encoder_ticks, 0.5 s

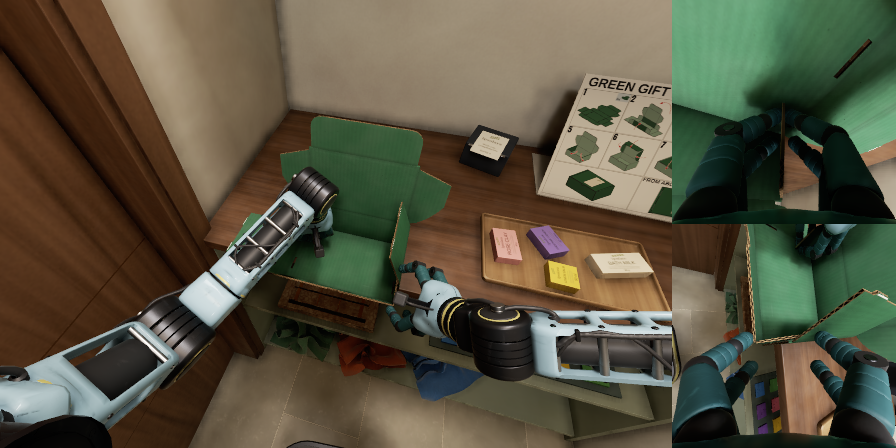R joints 82 51 -120 132 11 -49 118, 417 -69 898, 59 40 -70, 80 -18 57, 63, tips 18 -39 131, 19 40 131, -19 39 131, -19 -38 131. L joints 32 8 -32 81 6 -91 -40, 572 150 844, 34 15 -93, -37 93 2, 0, tips 17 6 130, 19 -7 129, -19 -14 131, -19 13 132. Torso joints 730. Base. Head 10 50. Camera 123 12 1426, 63 11 -77, 17 -99 0
2986,2627,682,3555,2175,1485,3394,63,18,-39,131,19,40,131,-19,39,131,-19,-38,131,2412,2144,1682,2966,2117,1010,1592,0,17,6,130,19,-7,129,-19,-14,131,-19,13,132,730,0,0,2048,2160,2619

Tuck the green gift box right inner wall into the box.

3000,2538,703,3540,2256,1370,3385,61,18,-39,131,19,39,131,-19,39,131,-19,-39,131,2407,2141,1677,2941,2116,1033,1594,0,19,-16,119,19,25,107,-19,-14,131,-19,13,131,729,0,0,2048,2160,2619
